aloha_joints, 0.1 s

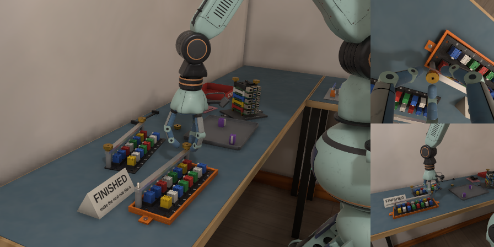R joints -34 29 113 -8 31 -51, 360 255 75, 1 0 -100, -3 100 0, 37, tips 0 -27 147, 23 13 147, -23 13 146. Torso joints 275. Base. Camera -42 1105 465, 41 -85 -34, -89 -45 5
[-0.588, 0.503, 1.975, -0.147, 0.547, -0.893, 0.26, 0.000, -0.027, 0.147, 0.023, 0.013, 0.147, -0.023, 0.013, 0.146, 0.275, 0.000, 0.000, 0.000]

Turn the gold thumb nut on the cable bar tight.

[-0.587, 0.503, 1.974, -0.140, 0.548, -1.424, 0.26, 0.000, -0.027, 0.146, 0.023, 0.013, 0.147, -0.023, 0.014, 0.146, 0.275, 0.000, 0.000, 0.000]
